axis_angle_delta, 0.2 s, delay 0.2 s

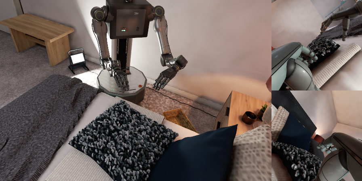R 705 -201 724, 77 -1 -63, 63 -3 77, 114, tips 18 -13 147, 25 124 148, 5 124 149, -15 125 145, -33 121 124. L 718 60 721, 20 -38 -90, -41 81 -43, 100, tips 18 3 148, 25 -115 150, 5 -114 149, -15 -116 145, -33 -116 126. Camera 1625 -522 1572, -69 30 -66, 32 94 10

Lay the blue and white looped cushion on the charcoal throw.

right position: 0.1 0.0 -0.5; rotation: -0.22 -0.98 0.00 0.7; thumb: 0.0 0.0 0.1; index: 0.0 0.0 0.0; middle: 0.0 0.0 0.0; ring: 0.0 0.0 0.0; little: 0.0 0.2 -0.1
left position: 0.0 0.0 0.0; gripper: 10.0; thumb: 0.0 0.0 0.0; index: 0.0 0.1 -0.1; middle: 0.0 0.0 0.0; ring: 0.0 0.0 0.0; little: 0.0 0.0 0.0
